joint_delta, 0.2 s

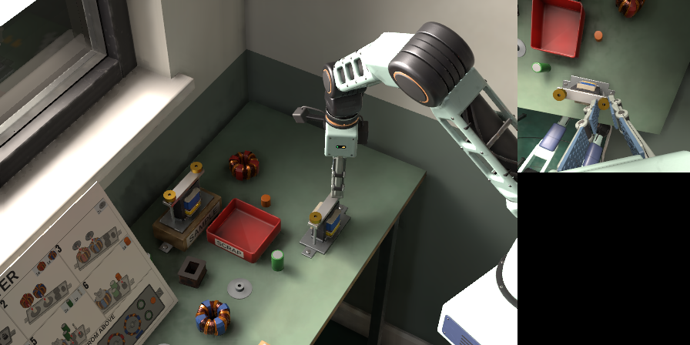R joints -41 37 -42 112 35 44 110, 477 60 864, 0 0 -100, 74 -67 0, 22. Torso joints 327. Camera -369 867 2120, 56 -40 -72, -61 -80 -3

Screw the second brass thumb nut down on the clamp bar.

R474515465501533512624490
